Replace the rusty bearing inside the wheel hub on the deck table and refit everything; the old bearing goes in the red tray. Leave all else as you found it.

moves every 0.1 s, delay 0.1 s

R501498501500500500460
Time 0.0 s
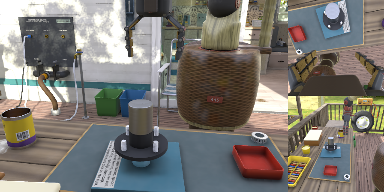C519 R508531421501600501404501529132e557390480

R500499496500501500460
R498499489499504501460
R494501476499506501500
R491502462499508501460
R489506452500509500460
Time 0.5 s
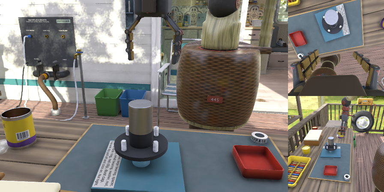C519 R506531414500600500406500535116e555392477

R488508448500509500500
R488510449499508500500
R489511452499508500500
R491511462499508500500
R494508474498507500500
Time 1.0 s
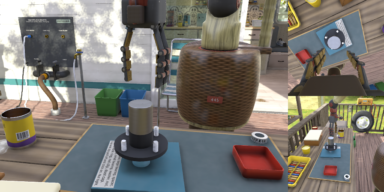C519 R500537387500600501413500549080e547403459

R497504487498505501500
hold
hold
hold
hold
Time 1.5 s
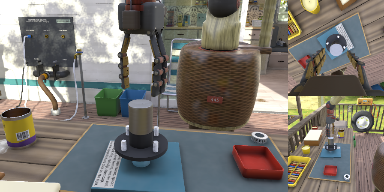C519 R498539382500600500416500554080e545407454

hold
hold
hold
R501497502
hold
R501498501
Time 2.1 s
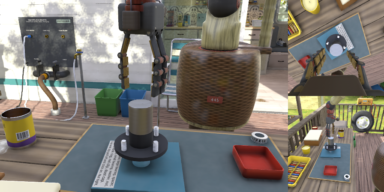C519 R498539382500600500416500554080e545407454

hold
R501501501500500500495
R500508501500500499500
R500517501
R500528501
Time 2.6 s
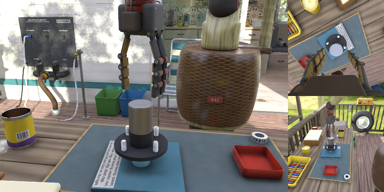C519 R498541382500600500416500554079e545408453

R500533501
R500530501
R500521501
R501510501
hold
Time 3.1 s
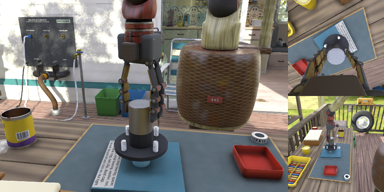C519 R498556382501600500416501554075e541415448

R501497501500500500500
R501498501500500500473
hold
R501499501
hold
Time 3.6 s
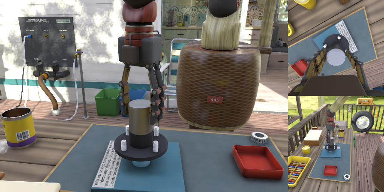C519 R498557382501600500416501554075e540416447

hold
hold
hold
hold
hold
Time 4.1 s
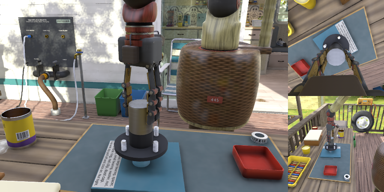C519 R498557382501600500416501554059e540416447

hold
hold
hold
R501494501
R501489501
R501485501
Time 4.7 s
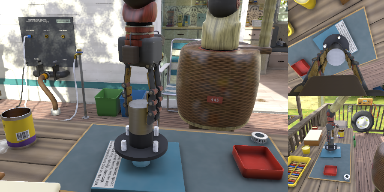C519 R498557382501600500416501554058e541416448

R501481501
R501477501
R500469500
R500461500
R499459501
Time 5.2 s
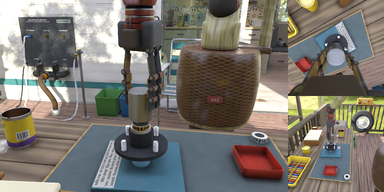C519 R498546382501600500416501554058e543411451

R491468499
R480481496
R465498492
R454510489
R452521490
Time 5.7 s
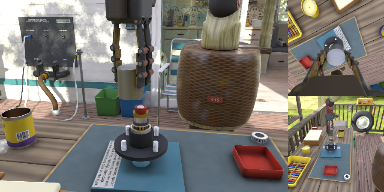C519 R490534380501600500416501554058e541409453

R455527491500500501500
R461533493
R467539494
R473544495
R478548495
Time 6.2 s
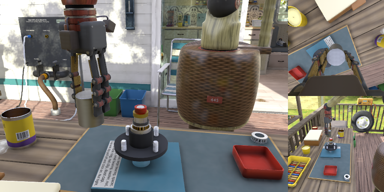C519 R469548375502600501416501554058e525428444

R485551496
R491550498
R496541499
R499530500
R501519500
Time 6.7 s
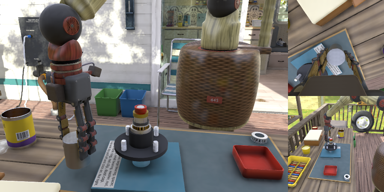C519 R459576373501600501416501554058e517447438

R502513501
R502509501
R502507501
R501503500
hold
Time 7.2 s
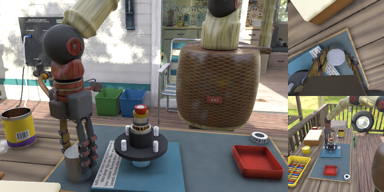C519 R459584373501600500416500554058e515452437

hold
R501499500500500500511
R501498501
hold
R502498501
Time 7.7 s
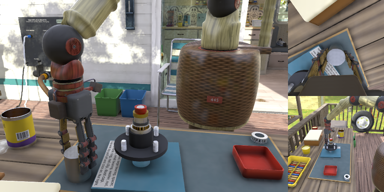C519 R459584373501600500416501554058e515453437

hold
hold
hold
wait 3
R502497501
hold
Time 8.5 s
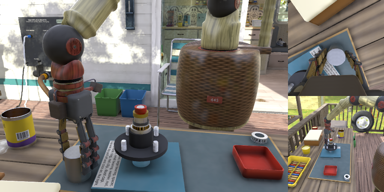C519 R459584373501600500416501554069e515452437

hold
hold
R501492501
R501485501
R501474501
R502465501500500500474
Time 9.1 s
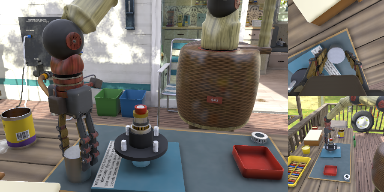C519 R459581373501600500416501554069e516450437

R504453501
R509446503
R517445504
R525449506
R534456508
